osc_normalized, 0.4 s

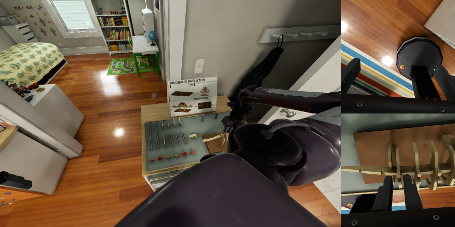R 191 -579 987, 0 0 -100, -50 -87 0, 15. L 420 275 1220, 0 0 -100, 0 -100 0, 110. Base. Head -40 48. Camera 114 -53 1588, 51 -43 -75, -64 -77 0

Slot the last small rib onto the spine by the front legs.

[0.229, 0.265, 0.042, 0.000, 0.000, 0.000, 0.65, -0.002, 0.001, 0.000, 0.000, 0.000, 0.000, -1.00, 0.000, 0.000, 0.000, 0.000, 0.000]
